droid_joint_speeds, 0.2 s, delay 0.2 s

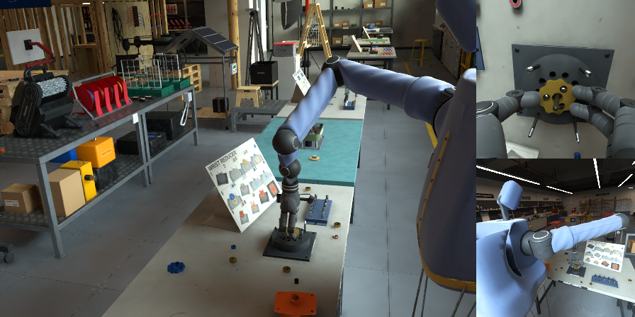R joints 102 48 -124 124 -68 -10 72, 588 -294 55, 1 -7 -100, -2 100 -8, 46, tips 0 -35 160, 15 34 161, -15 34 161. Torso joints 777. Base. Camera 282 1134 871, 31 -89 -33, -95 -31 -5

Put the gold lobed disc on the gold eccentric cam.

[-0.01, 0.09, 0.01, -0.03, 0.06, 0.06, -0.12, 0.79, 0.000, 0.000, 0.000, 0.000, 0.000, 0.000, 0.000, 0.000, 0.000, 0.000, 0.000, 0.000, 0.00]
